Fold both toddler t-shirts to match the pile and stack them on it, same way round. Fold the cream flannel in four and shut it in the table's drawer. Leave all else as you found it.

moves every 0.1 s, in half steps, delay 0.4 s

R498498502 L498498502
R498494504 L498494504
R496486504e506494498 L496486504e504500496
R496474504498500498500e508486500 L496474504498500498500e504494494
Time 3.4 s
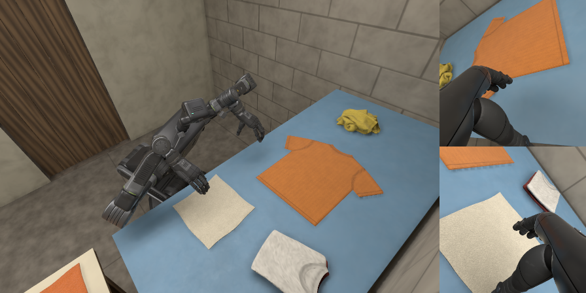C543 R457697406500600500589500455096t515488623i521606624m504606625r487607622l472604602e387693373 L519696472500600500411500546096t515512623i521394624m504394625r487393622l472396602e521671556

R496464504e502474500 L496464504e500484496
R496458504e498464504 L496458504e496474498
R496452504e498458504 L496452504e492466496
R496446504e498454506 L496446504e490462496
R498444504500500498500e500454506 L498444502500500498500e490462496
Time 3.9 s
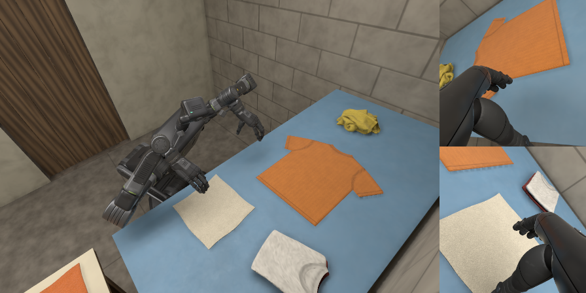C543 R457694406501600499589499455096t515488623i521606624m504606625r487607622l472604602e388690373 L518693472501600500411501546096t515512623i521394624m504394625r487393622l472396602e521669555

R500446502e494452506 L500448502e488460498
R500448502e490448508 L500448502e486456502
R498448502e488446508 L500450504e486456504
R498450504e488448508 L498450504e486456504
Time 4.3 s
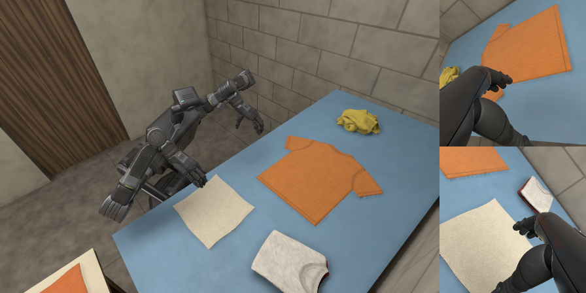C543 R456682407501600499589499455096t515488623i521606624m504606625r487607622l472604602e387681374 L517682473501600500411501546096t515512623i521394624m504394625r487393622l472396602e519662555

R500448504e490446508 L500448502e484456502
R500452502e490450508 L500452502e486458502
R500450502e490450508 L500452502e486458502
R500450502e490448508 L500452502e484456502
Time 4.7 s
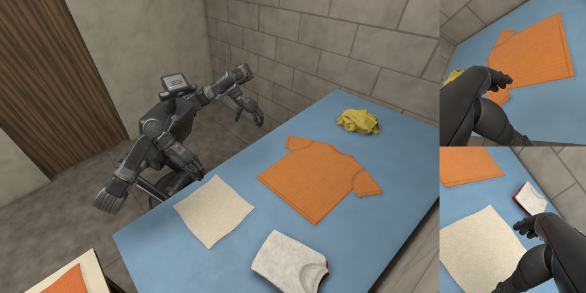C543 R456673407502600500589498455096t515488623i521606624m504606625r487607622l472604602e385670376 L517673473501600500411501546096t515512623i521394624m504394625r487393622l472396602e516652556

R500452504e492452508 L498452502e486458502
R500454502e492452508 L500454502e486460500
R500458502e492456508 L500458502e488464500
R500462502e494462506 L500464502e490468500
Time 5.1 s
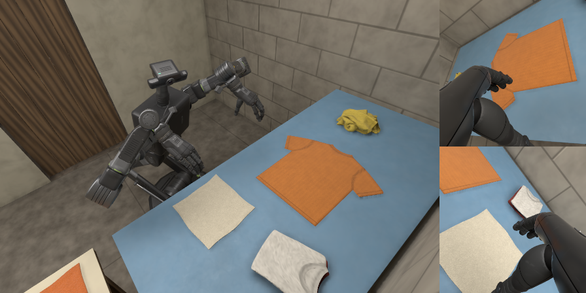C543 R456664407502600500589498455096t515488623i521606624m504606625r487607622l472604602e383660378 L517663473501600500411501546096t515512623i521394624m504394625r487393622l472396602e513643556

R500458502e496458506 L500460502e490464500
R500452502e494452508 L500452502e488458502
R500450502e494448508 L500450504e488456502
R500448504e498450508 L500448504e488458498
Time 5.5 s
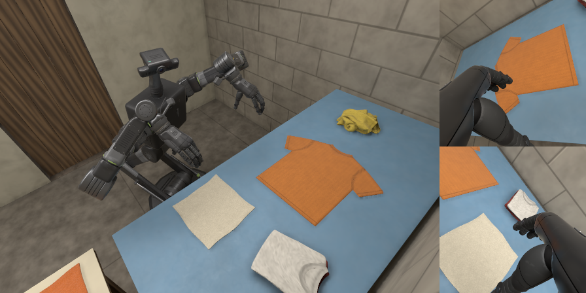C543 R456656407502600500589498455096t515488623i521606624m504606625r487607622l472604602e382652379 L518655473501600500411501546096t515512623i521394624m504394625r487393622l472396602e510636556

R500450502500500502500e498450508 L500450502500500502500e490458498
R500450502e498450508 L502450502e490460496
R500450502e496452506 L502452502e490460496
R500450502e498452506 L500452502e490460496
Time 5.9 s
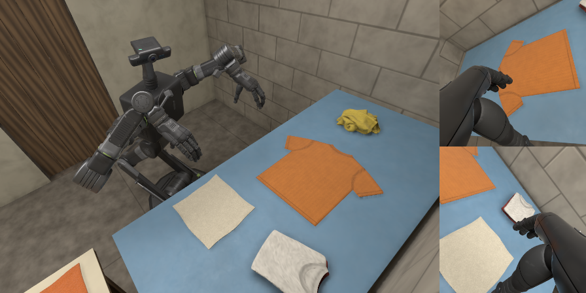C543 R456647407502600500589498455096t515488623i521606624m504606625r487607622l472604602e381642381 L518646473501600500411501546096t515512623i521394624m504394625r487393622l472396602e508628556

R500454502e498456506 L500454502e492464496
R500456502e498458504 L500456502e494466496
R502452502e500456504 L500454502e494466494
R502452502500500500500e500456504 L500454502e494464494
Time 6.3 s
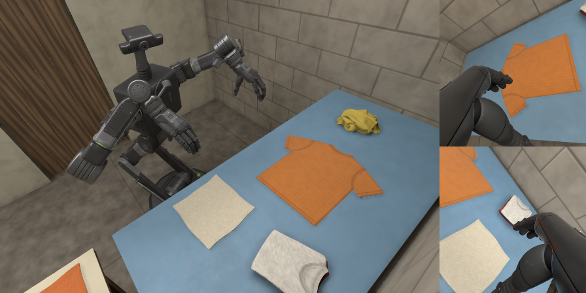C543 R456637406501600500589499455096t515488623i521606624m504606625r487607622l472604602e380632382 L518636473500600500411500546096t515512623i521394624m504394625r487393622l472396602e505620556

R500456504e498458504 L500458504e496468496
R500464504e496462502 L500466504e498474496
R500474504e498476502 L500474504500500502500e500488494
R500482504 L500484502e500496494
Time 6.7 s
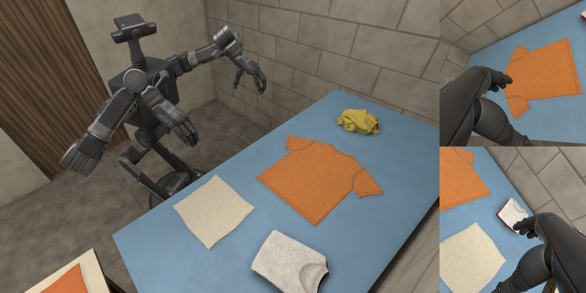C543 R457627406501600500589499455096t515488623i521606624m504606625r487607622l472604602e380624383 L518626472501600500411501546096t515512623i521394624m504394625r487393622l472396602e504613555

Le500504492
Re506500500 Le500504494
R498496504
hold
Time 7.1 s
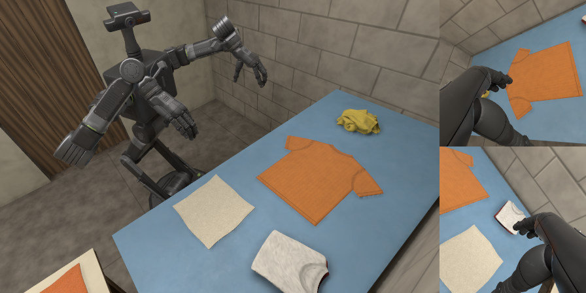C543 R457622406500600500589500455096t515488623i521606624m504606625r487607622l472604602e380618383 L519622472500600500411500546096t515512623i521394624m504394625r487393622l472396602e504610554

hold
hold
B501502499
B505507495
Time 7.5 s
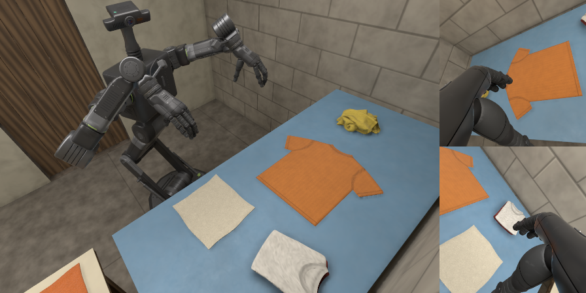C543 R457622406500600500589499455096t515488623i521606624m504606625r487607622l472604602e380619383 L519621472500600500411500546096t515512623i521394624m504394625r487393622l472396602e504610553

B512514490
B518521484
B524528479
R508498504500500502500 B529534474
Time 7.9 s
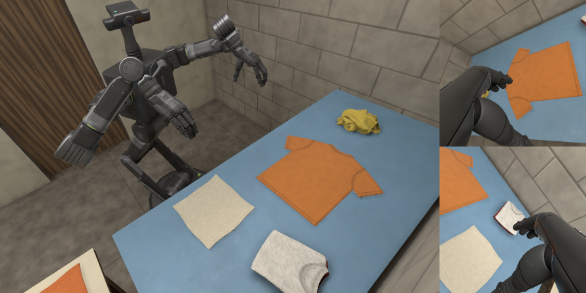C543 R457622406501600500589499454096t515488623i521606624m504606625r487607622l472604602e381619384 L519621472500600500411500546096t515512623i521394624m504394625r487393622l472396602e505610553

B534539470
B538544466
B542548464
B543550462
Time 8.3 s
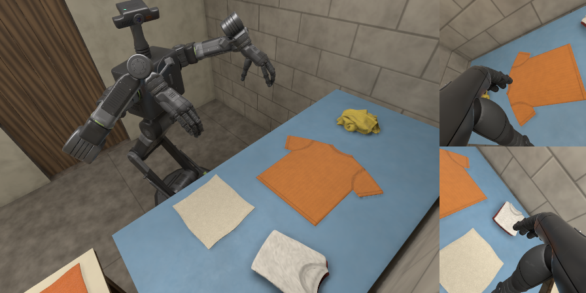C543 R465622409500600500586499449096t515488623i521606624m504606625r487607622l472604602e387618391 L530621471500600500414500551096t515512623i521394624m504394625r487393622l472396602e521611553

B545551460
B546552460
B546552461
B545551461
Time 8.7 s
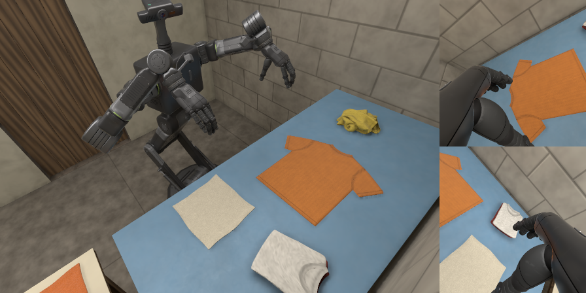C543 R478622411500600500580500440096t515488623i521606624m504606625r487607622l472604602e399618402 L550621466500600500420500560096t515512623i521394624m504394625r487393622l472396602e549610548

R498498502 B543549462
B540546465
B536542469
B531537472
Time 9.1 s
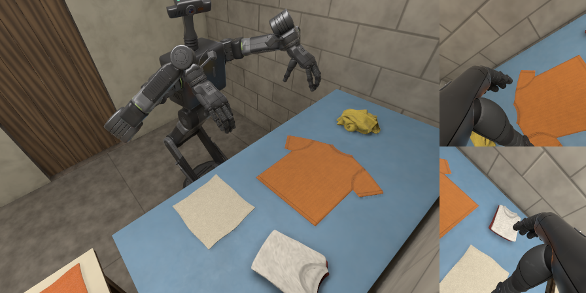C543 R493622412500600500572500431096t515488623i521606624m504606625r487607622l472604602e413618412 L571621458500600500428500569096t515512623i521394624m504394625r487393622l472396602e580610539

B526530476
B521524481
B515518487
B509511492
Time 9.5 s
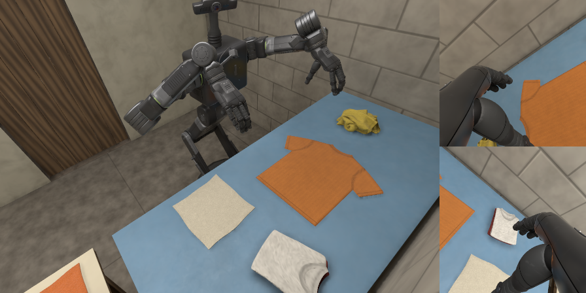C543 R506622412500600500565500424096t515488623i521606624m504606625r487607622l472604602e425618420 L588622450499600500435499576096t515512623i521394624m504394625r487393622l472396602e604610530

hold
hold
R494498500
hold
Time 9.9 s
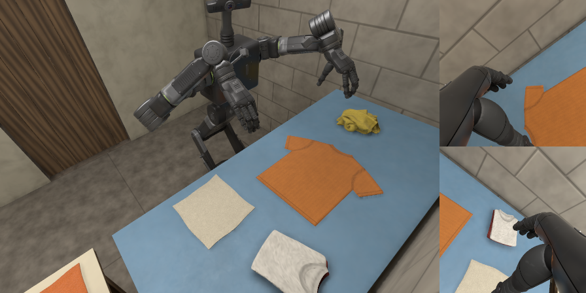C543 R511622412500600500562500422096t515488623i521606624m504606625r487607622l472604602e430618423 L595622446499600500438499579096t515512623i521394624m504394625r487393622l472396602e614610525

hold
hold
hold
hold
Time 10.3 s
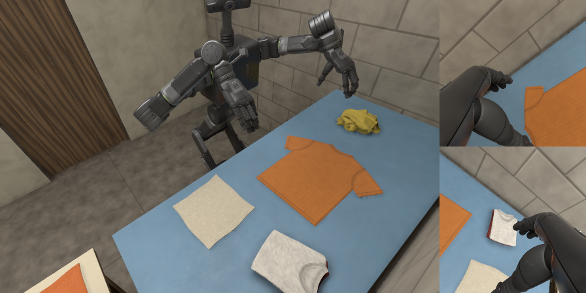C543 R509622411500600500562500422096t515488623i521606624m504606625r487607622l472604602e431618423 L593621446500600500438500579096t515512623i521394624m504394625r487393622l472396602e614610525

hold
hold
hold
hold
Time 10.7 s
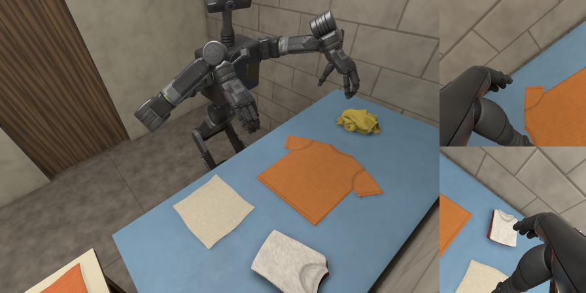C543 R510622411500600500562500422096t515488623i521606624m504606625r487607622l472604602e431618423 L594622445500600500438500579096t515512623i521394624m504394625r487393622l472396602e614610525

R504500506502500500500
R508504510506500498500
R512510516512502496500
R519518521518504493500
R525524529524504489500e500508500
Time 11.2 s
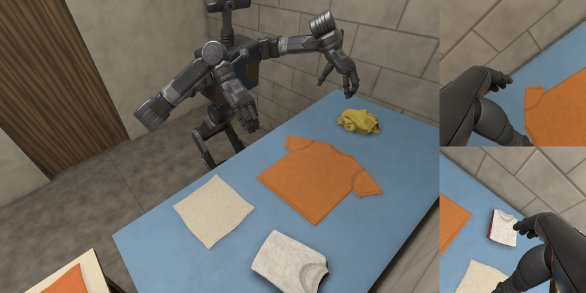C543 R510622411500600500562500422096t515488623i521606624m504606625r487607622l472604602e431619423 L594621445500600500438500579096t515512623i521394624m504394625r487393622l472396602e614610525

R531528537530506489500e500510498
R535532543538508487500e502510496
R540534551546510487500e504510498
R542538559554514488500e502514498
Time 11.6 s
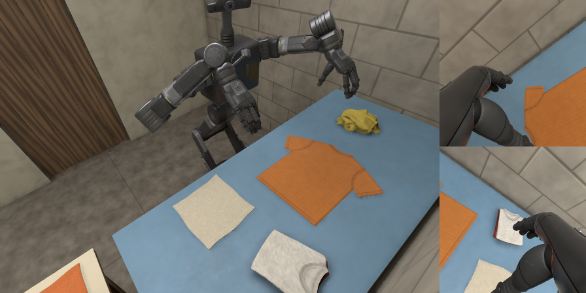C543 R513625414504599510561505421096t515488623i521606624m504606625r487607622l472604602e432620422 L594621445500600500438500579096t515512623i521394624m504394625r487393622l472396602e614610525

R542536567560518488500e506516498
R544534573568524490500e508526496
R542530575576528496500e508528496
R542524575584532499500e506524498
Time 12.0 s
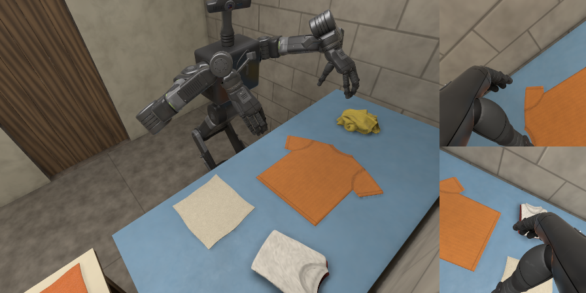C543 R521631424513593535557522421096t515488623i521606624m504606625r487607622l472604602e432622422 L594621445500600500438500579096t515512623i521394624m504394625r487393622l472396602e614610525

R542516575590536505500e506524498
R542514573596542513500e506530498
R542508567603546521500e508534498
R542500555609548529500e504530500
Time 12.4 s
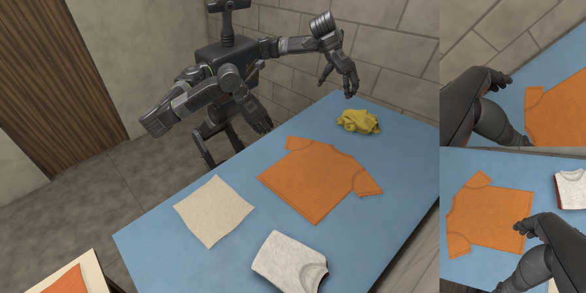C543 R530637439527565571547555431096t515488623i521606624m504606625r487607622l472604602e433627421 L594622445500600500438500579096t515512623i521394624m504394625r487393622l472396602e614610525

R541502545615550538500e502532502
R543504529619550546500e502532502
R545510517626550556500e502538504
R550518498632552562500e502538504
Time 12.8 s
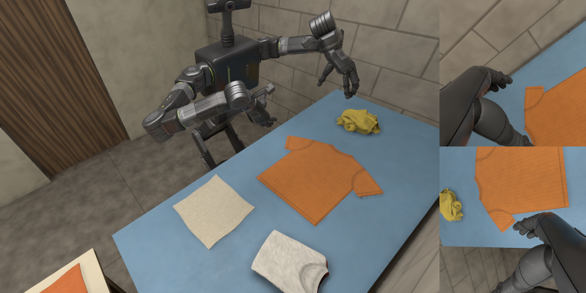C543 R539638453548514587524593472096t515488623i521606624m504606625r487607622l472604602e435633421 L594621445500600500438500579096t515512623i521394624m504394625r487393622l472396602e614610525

R559524474636556562500e502538506
R566532446630560554500e504532504
R567524418611564537500e504528504
R561510394589568521500e504524504
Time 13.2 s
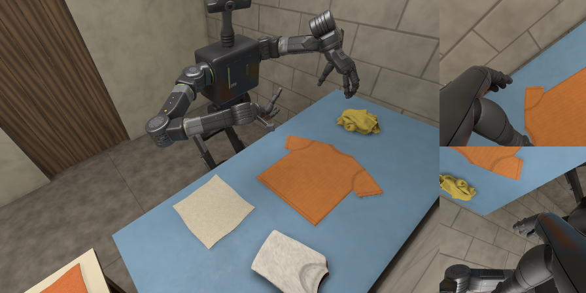C543 R549638456578471556496587550096t515488623i521606624m504606625r487607622l472604602e435639422 L594621446500600500438500579096t515512623i521394624m504394625r487393622l472396602e614610525

R546502381570568514500e504522504
R532514377561568518500e504518504
R519538387555564524500e504520504
R505560400553558532500
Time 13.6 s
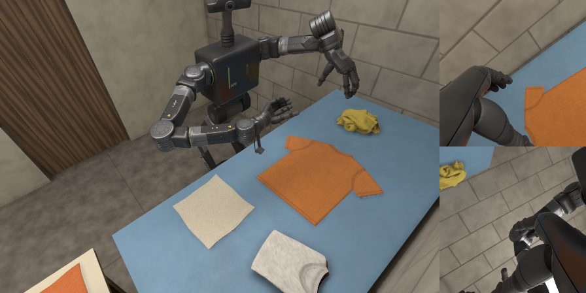C543 R563643441597477494511520597096t515488623i521606624m504606625r487607622l472604602e436645422 L594621445500600500438500579096t515512623i521394624m504394625r487393622l472396602e614610525

R492584420553550540500e504518504
R480594441553542544500e504518504
R471602467552534548500e504518504
R464602491548526551500e504514502
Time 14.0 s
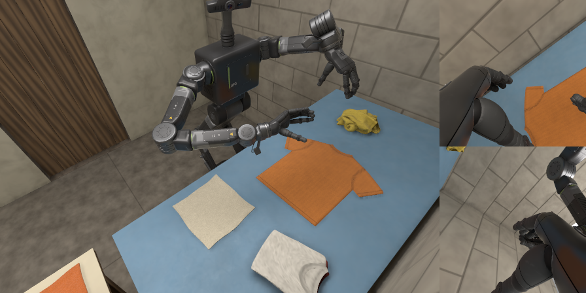C543 R568651414583509444556482581096t515488623i521606624m504606625r487607622l472604602e437648423 L594621445500600500438500579096t515512623i521394624m504394625r487393622l472396602e614610525

R456600513548518553500e506512502
R451592532548510551500e504512502
R449580546546502549500e504514504
R448568554543498545500e504512504
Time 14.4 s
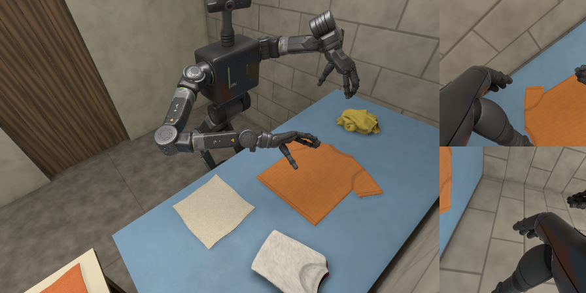C543 R563670405561548437578478559096t515488623i521606624m504606625r487607622l472604602e438651423 L594621445500600500438500579096t515512623i521394624m504394625r487393622l472396602e614610525

R448554562539494541500e504512504
R450542564537490537500e504508502
R454530563535488533500e506510502
R456520557531486529500
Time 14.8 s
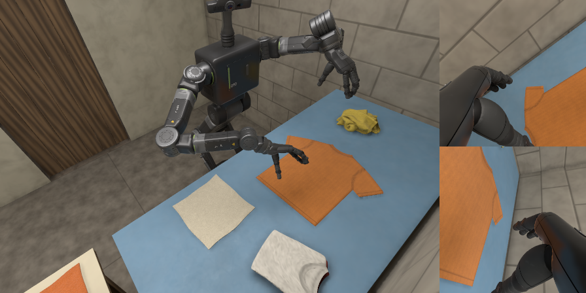C543 R552690412535582456587489549096t515488623i521606624m504606625r487607622l472604602e438654424 L594621445500600500438500579096t515512623i521394624m504394625r487393622l472396602e614610525

R462514553527486525500
R465506545523488521500
R471502539521490517500
R477500531516492513500
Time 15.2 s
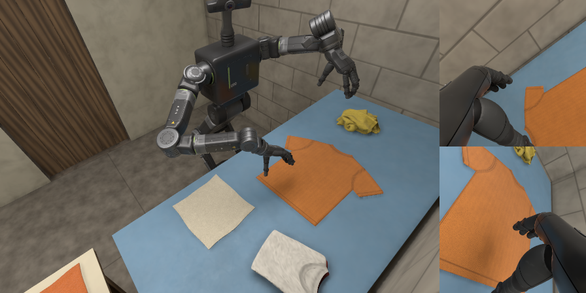C543 R542699425515597480585498553096t515488623i521606624m504606625r487607622l472604602e439656425 L594621445500600500438500579096t515512623i521394624m504394625r487393622l472396602e614610525

R485498522510494508500e504508502
R490498514506496506500
hold
hold
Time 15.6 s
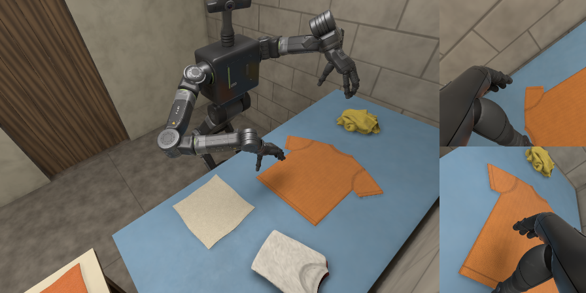C543 R535701434503600496580500560096t515488623i521606624m504606625r487607622l472604602e439656425 L594621445500600500438500579096t515512623i521394624m504394625r487393622l472396602e614610525

hold
hold
hold
R500496504
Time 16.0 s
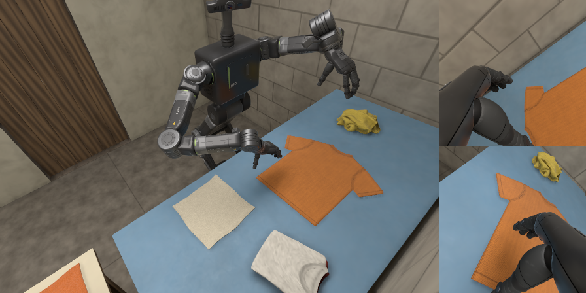C543 R533701436500600500579500562096t515488623i521606624m504606625r487607622l472604602e439657425 L594621445500600500438500579096t515512623i521394624m504394625r487393622l472396602e614610525

hold
R500496504
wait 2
R500500502t500505501i500495501m500495500r500495500l500497502 L498512510500498500500t500495501i500505501m500505500r500505500l500503502e506498512
R500502502t500510501i500490501m500489500r500489500l500492504 L496526516500496500500t500490501i500510501m500511500r500511500l500508504e511496520
R500506502t500511501i500488501m500488500r500488500l500491504 L495540524500494500500t500489501i500512501m500512500r500512500l500509504e515508522
R500506504t500513500i500488500m500488500r500488500l501492504 L493546526500492500500t500487500i500512500m500512500r500512500l501508504e515518518
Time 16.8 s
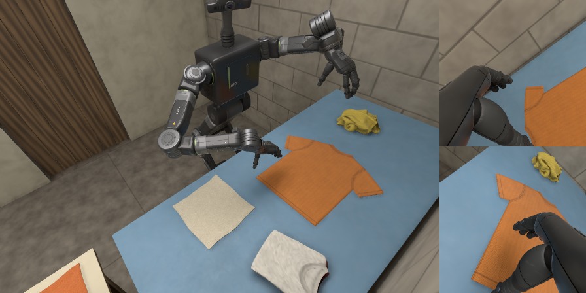C543 R533701437500600500579500562096t515488623i521606624m504606625r487607622l472604602e439657425 L594621445500600500438500579096t515512623i521394624m504394625r487393622l472396602e614610525

R500508504t500512500i500489500m500488500r500488500l501494503 L493554530500490500500t500488500i500511500m500512500r500512500l501506503e514526516
R500508502t500512500i500489500m500488500r500488500l500491503 L491560532500490500500t500488500i500511500m500512500r500512500l500509503e517530519
R500510502t500513500i500489500m500488500r500488500l500490502 L491564534500490500500t500487500i500511500m500512500r500512500l500510502e515526520
R500510502t500504500i500499500m500499500r500495500l500492500 L489570536500488500500t500496500i500501500m500501500r500505500l500508500e515514526
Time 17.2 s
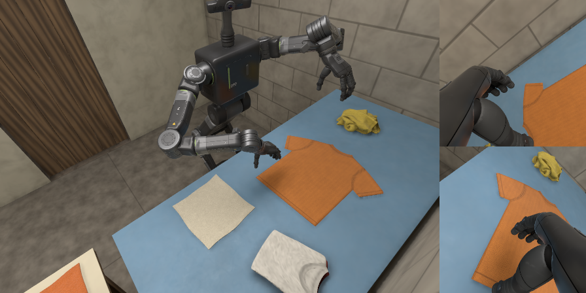C543 R533702437500600500579500562077t515501624i521592626m504593625r488593622l472595607e439657425 L593629449500600500435500576077t515499624i521408626m504407625r488407622l472405607e617612529

R500510502t501515498i500493499m500497499r500496500l500495499 L489574538500488500500t501485498i500507499m500503499r500505500l500505499e515514526
R498510502t500501500i500496500m500496500r500496500l499504498 L489578542500486500500t500499500i500504500m500504500r500503500l499496498
R498512502t500502500i500495500m500495500l499500499 L489582542500486502500t500498500i500505500m500505500r500504500l499500499
R500512502m500496500l500497500 L487582542500486502500i500500501m500501500r500502500l500504500
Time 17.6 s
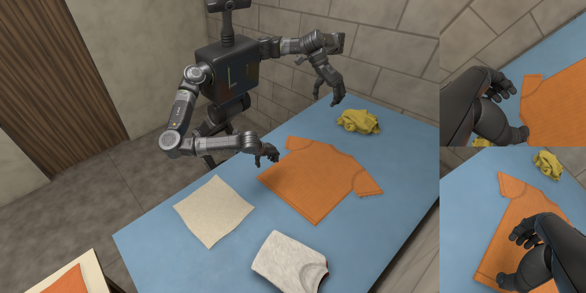C543 R533704437500600500579500562051t515515624i521580626m504580625r488579622l473582611e439658425 L591642455500600500430500571050t515485624i521420626m504420625r488420622l473418611e620616533

R500514502t500513498i500494499l500494500 L487584544500486500500t500486498i500507499m500502500l500506500
R500512502t499500500i500499500l500499500 L487586544500486500500t499500500i500501500l500501500
R500512502t500498500i500501500l500499500 L487588544502486500500l500501500e504542512
R500512502 L487588544502486500500t500507501
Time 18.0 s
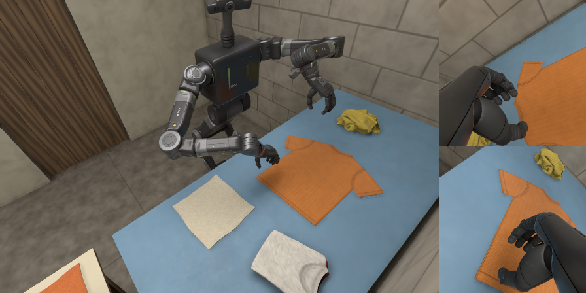C543 R533707437500600500579500562043t515518624i521576625m504577625r488576622l472581609e439659426 L589658463499600500423500564043t515482624i521424626m504423625r488424622l472419609e623623537

R500514502 L487586544500486500500l500501500
R500514502 L487586544500486500500
R500512504 L487582542500486500500
R500512502 L487578540500486500500e496544508
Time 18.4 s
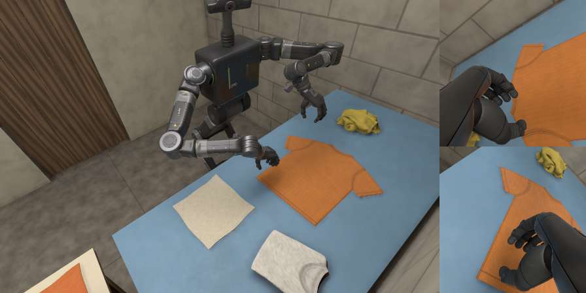C543 R533710437500600500579500561041t515520624i521575625m504575625r488576622l472578609e439660426 L587675471500600500418500557040t515481624i521425626m504425625r488424622l472422609e624632540

R498512502 L489576540500486500500e492544508
R498510502 L489574538500488500500e494542510
R500510502 L489568534500490500500e492542510
R500510502 L489564532500490500500e492540508
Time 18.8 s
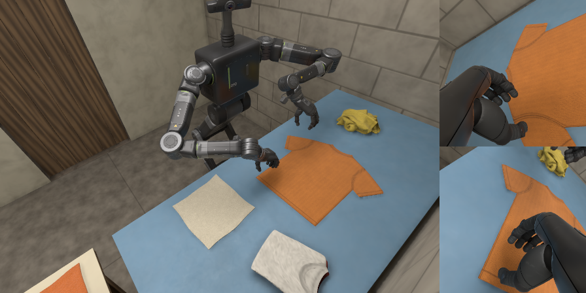C543 R533713437500600500579500562042t515519624i521575625m504575625r488576622l472578609e440661427 L584692479500600500412500548041t515481624i521425626m504425625r488424622l472423609e623642542

R500508502 L491556530500490500500e492536510
R498506502 L493552526500492500500e492532508
R500504502 L495544522500492500500e492526508
R500504502500500498500 L495536520500494500500
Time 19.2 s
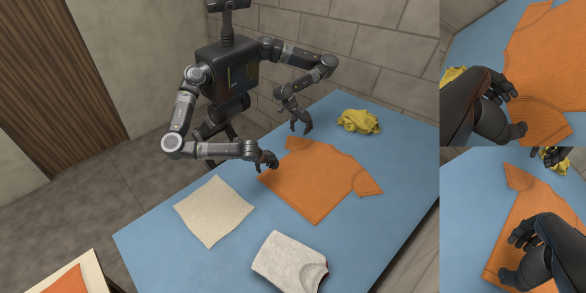C543 R533715437500600500579500562042t515519624i521575625m504575625r488576622l472578609e440662427 L582706486500600500409500541041t515481624i521425626m504425625r488424622l472423609e622650544

L496520512
L498508506
hold
hold
